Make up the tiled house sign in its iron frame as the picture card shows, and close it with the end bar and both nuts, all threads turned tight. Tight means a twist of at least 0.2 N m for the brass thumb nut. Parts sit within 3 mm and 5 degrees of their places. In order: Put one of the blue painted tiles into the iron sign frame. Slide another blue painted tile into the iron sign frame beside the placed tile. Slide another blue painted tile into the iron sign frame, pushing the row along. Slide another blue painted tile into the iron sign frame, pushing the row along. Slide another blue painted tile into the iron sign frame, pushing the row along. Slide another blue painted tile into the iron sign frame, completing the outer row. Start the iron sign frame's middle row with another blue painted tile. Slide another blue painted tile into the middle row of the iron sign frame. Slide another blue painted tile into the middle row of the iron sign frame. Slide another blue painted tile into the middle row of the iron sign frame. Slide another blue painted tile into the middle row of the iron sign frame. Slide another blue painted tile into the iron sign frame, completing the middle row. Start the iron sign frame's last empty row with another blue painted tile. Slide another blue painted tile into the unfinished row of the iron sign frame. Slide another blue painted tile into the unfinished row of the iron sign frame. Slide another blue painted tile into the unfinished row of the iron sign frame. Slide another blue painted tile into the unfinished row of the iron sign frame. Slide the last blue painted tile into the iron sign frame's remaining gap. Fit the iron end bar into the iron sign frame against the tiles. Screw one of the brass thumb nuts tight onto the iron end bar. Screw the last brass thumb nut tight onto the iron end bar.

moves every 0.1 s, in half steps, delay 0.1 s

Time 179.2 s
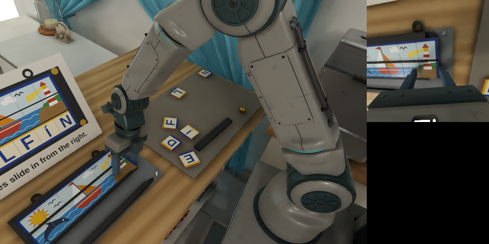C544 R472653355490599486558517580057e523524337

R514458508500494500500
R527460521502484498505
R541470533504462498500
R551482538506440496500e524488511
R555492540508422496500e520492515
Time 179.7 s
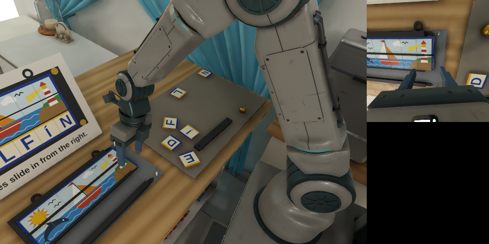C544 R478644360493599487541515590062e531519337

R555498540510412498500e519494517
R555500542510408498500
R553502542510408500500
R553504544510408502500
R553506544510410504500
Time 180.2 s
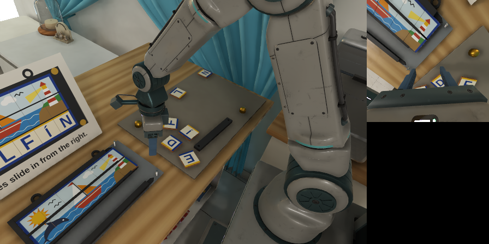C544 R491644370502600493472507596062e536517341

R551508540508424504500
R547510538506440504500
R537508529504464502500
R525506521502484500500
R512504508
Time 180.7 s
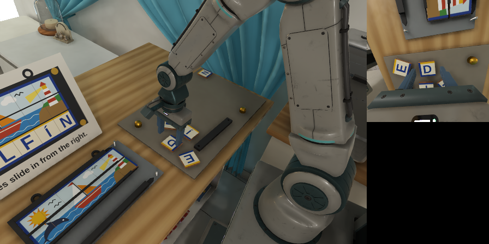C544 R504646380500600500421500561062e543516347

hold
hold
hold
hold
R500510500
R500522500500502502500
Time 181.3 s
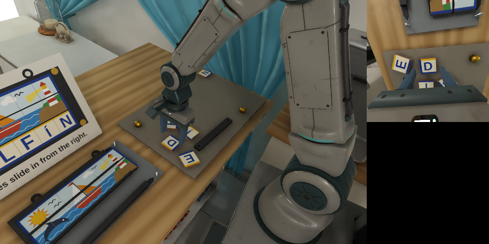C544 R505646381500600500421500561062e543516348

R498532500
R500532500
R500526500
R500518500
hold
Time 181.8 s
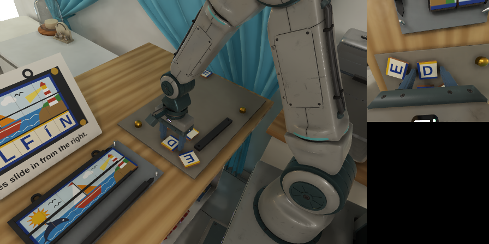C544 R505654381500600500421500562062e539519352

hold
R500500500
R500500500500500500479
hold
R500500500
hold
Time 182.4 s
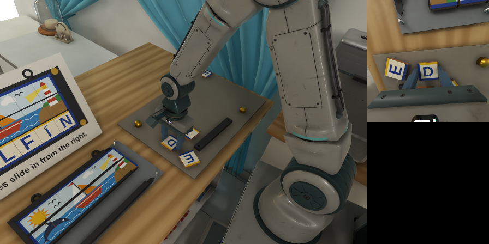C544 R505654381500600500421500561049e539519352

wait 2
R500484500
R500470500
R498462496500504500500
R496464494500512500500
R492468488500534500500
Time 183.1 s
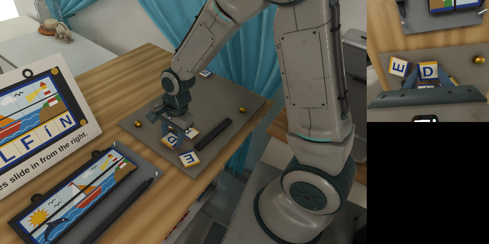C544 R505649380499600500422500562049e542517349

R491474482500556500500
R487484476500576500500
R483492473500588500490
R483498473498592500500
R483502473498592500500
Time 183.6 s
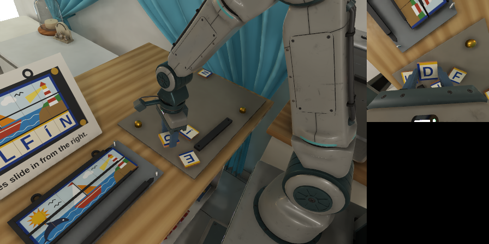C544 R502644376500600500465499593049e542515341

R483508473500594500500
R483512473500592500500e469508467
R485516476500580500500
R487520478500562500500
R489518482500538500500
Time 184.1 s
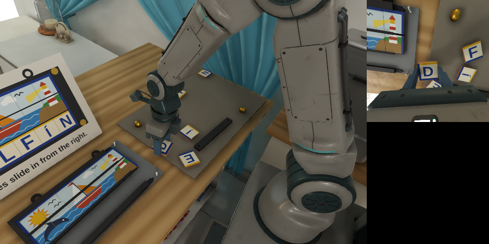C544 R497647368500600500548500588049e534517333

R492516486500516500500
R496508492
R498504496
hold
hold
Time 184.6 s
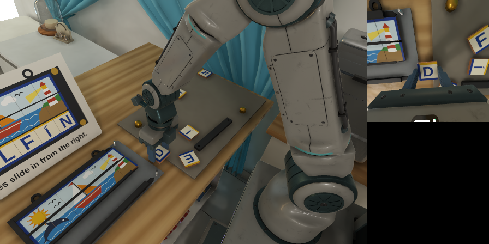C544 R496649366500600500558500581049e532518332

hold
R496506494
R491516484
R483524475
R481526471
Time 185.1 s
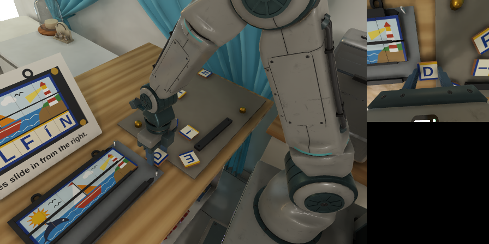C544 R494652363501600500558499581049e529519332

R479518469
R477510467500500502500
R473502463
R469500459500500500510
R467500455500500500508
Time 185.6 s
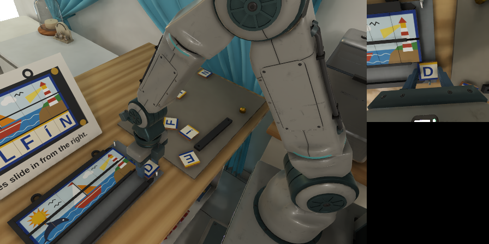C544 R488655355500600500558500581051e525521329

R467500455
R475500463
R483500475
R490500490
hold
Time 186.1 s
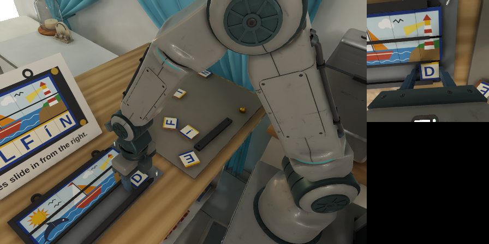C544 R481655346500600501558500581057e523522322

R500500500
hold
R500498500
R500484500
R502468500
R508460504500498500500
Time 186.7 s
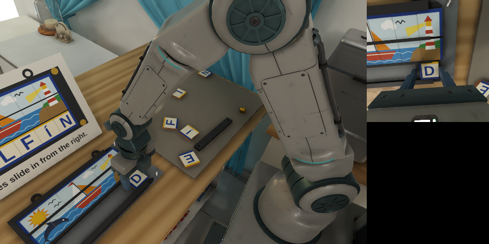C544 R481653346500600500558500581057e524522322

R514462508500492500505
R522470515500478500500
R529476517500460500500
R533484519500440502500
R533490519502426502500
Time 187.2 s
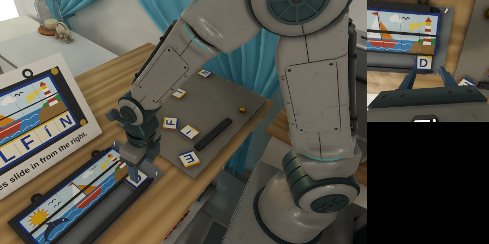C544 R487644349499600500534500594062e535515325

R533494519502414502500
R533496519500406504500
R535498521498404504500
R535498521500404504500
R535500519500402502500
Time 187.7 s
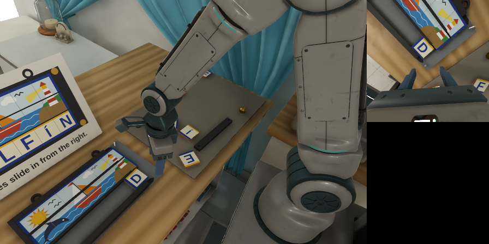C544 R496644354496600498453500588062e544512333

R537500517498402502500
R537502519496404502500e519498523
R537502519496404502500e517500521
R535504517498402500500e515500524
R537504519498404500500e515500526
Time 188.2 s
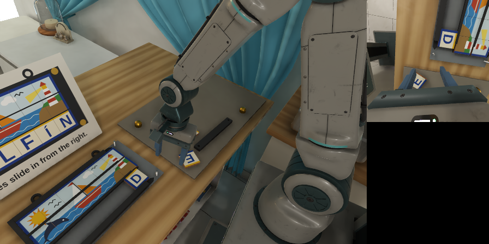C544 R505644358498600493404500529062e548512339

R537506519496412500500e511502524
R537506519496424500500
R537508521498440500500
R535508519500458500500
R531506517500476498500
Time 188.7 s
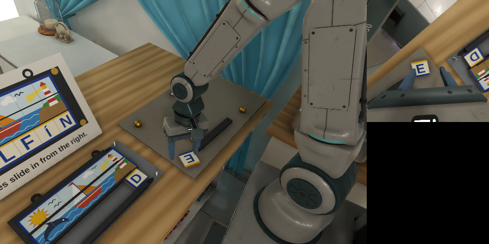C544 R515646364504599491409500459062e552512345

R524504513500490498500
R514504508
R506502504500500500500
hold
hold
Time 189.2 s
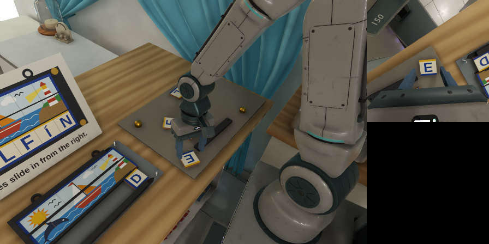C544 R519646366505599491411500455062e553512346

hold
R498510500
R498520502
R498526502
R498528502
R500524500
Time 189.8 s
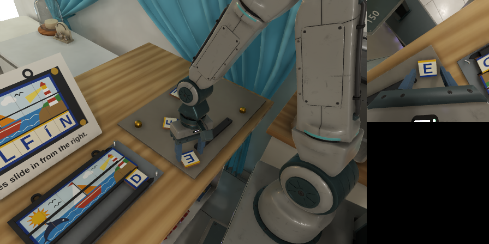C544 R518651366505599491411500455062e549515350

R500516500
hold
R500502500
R500500500500500500479
hold
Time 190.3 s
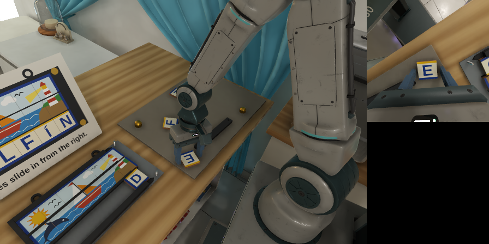C544 R518653366505599491411500455062e548516352

hold
hold
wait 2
R500486500
R500472500
R498466500
